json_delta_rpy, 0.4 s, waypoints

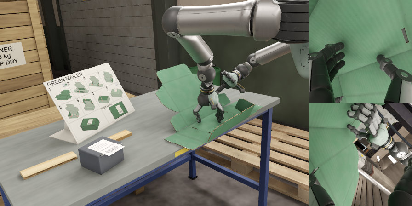R 585 -88 122, -5 98 -19, -68 11 72, 126, tips 0 -103 124, 23 103 128, 0 102 129, -23 101 130. L 532 35 23, 14 -21 -97, 61 79 -8, 71, tips 0 46 144, 23 -43 146, 0 -43 146, -23 -43 147. Base. Camera -277 969 541, 75 -58 -33, -63 -77 -8

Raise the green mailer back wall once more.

{"right": {"position": {"x": -2.4, "y": 10.3, "z": 1.5}, "rotation": {"roll": 0.2, "pitch": -1.1, "yaw": 0.5}, "thumb": {"thumb_x": 0.0, "thumb_y": 0.3, "thumb_z": 0.7}, "index": {"index_x": 0.0, "index_y": 0.1, "index_z": -0.1}, "middle": {"middle_x": 0.0, "middle_y": 0.5, "middle_z": -0.5}, "ring": {"ring_x": 0.0, "ring_y": 1.4, "ring_z": -1.3}}, "left": {"position": {"x": -1.9, "y": 0.7, "z": -9.7}, "rotation": {"roll": -0.7, "pitch": 1.2, "yaw": -0.1}, "grip": 0.55, "thumb": {"thumb_x": 0.0, "thumb_y": -0.7, "thumb_z": 2.0}, "index": {"index_x": 0.0, "index_y": -0.8, "index_z": -0.1}, "middle": {"middle_x": 0.0, "middle_y": -0.4, "middle_z": 0.0}, "ring": {"ring_x": 0.0, "ring_y": -0.4, "ring_z": 0.0}}, "base": {"forward": 0.1, "left": 0.0, "turn_left": 0.0}}
